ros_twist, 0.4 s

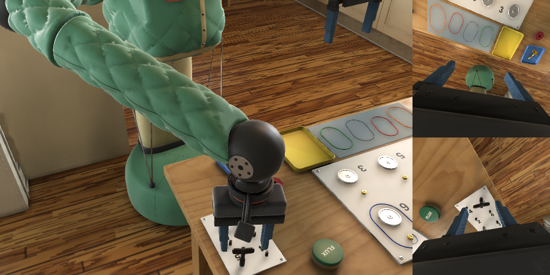R 971 -302 72, 0 0 -100, -43 -90 0, 60. L 715 140 274, 0 0 -100, 0 -100 0, 110. Camera 1303 -560 628, -69 38 -61, 48 88 0

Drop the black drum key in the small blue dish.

right_twist: {linear: {x: -0.002, y: 0.001, z: -0.054}, angular: {x: 0.00, y: 0.00, z: 0.00}}
right_gripper: {position: 0.060}
left_twist: {linear: {x: 0.000, y: 0.000, z: 0.000}, angular: {x: 0.00, y: 0.00, z: 0.00}}
left_gripper: {position: 0.110}
